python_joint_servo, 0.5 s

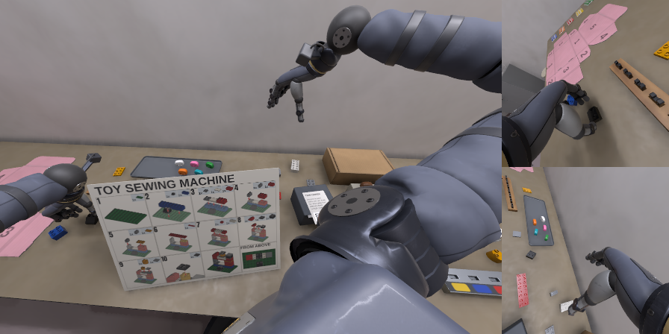R joints 39 121 -25 119 110 -57 15, 392 -447 305, 0 0 -100, 100 0 0, 96, tips 15 -12 123, 21 106 124, 4 106 125, -13 107 122, -28 104 102. L joints 92 18 -112 68 62 -77 105, 683 166 47, 0 0 -100, -69 -72 0, 47, tips 15 -16 124, 23 -78 125, 6 -78 125, -10 -40 66, -21 -39 60. Torso joints 576. Base. Head -42 46. Camera 110 -54 549, 52 -47 -72, -67 -74 0
right.servo_j([0.679, 2.109, -0.443, 2.070, 1.920, -0.998, 0.263])
right.gripper.move(0.096)
right.move_thumb(0.015, -0.012, 0.123)
right.move_index(0.021, 0.106, 0.124)
right.move_middle(0.004, 0.106, 0.125)
right.move_ring(-0.013, 0.107, 0.122)
right.move_little(-0.028, 0.104, 0.102)
left.servo_j([1.609, 0.311, -1.960, 1.195, 1.090, -1.350, 1.841])
left.gripper.move(0.047)
left.move_thumb(0.015, -0.016, 0.124)
left.move_index(0.023, -0.078, 0.125)
left.move_middle(0.006, -0.078, 0.125)
left.move_ring(-0.010, -0.040, 0.066)
left.move_little(-0.021, -0.039, 0.060)
torso.move(0.576)
base.move(0.000, 0.000, 0.000)
head.move(-0.734, 0.800)

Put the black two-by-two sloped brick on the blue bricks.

left.servo_j([1.561, 0.301, -1.967, 1.170, 1.056, -1.316, 1.853])
left.move_ring(-0.010, -0.040, 0.065)
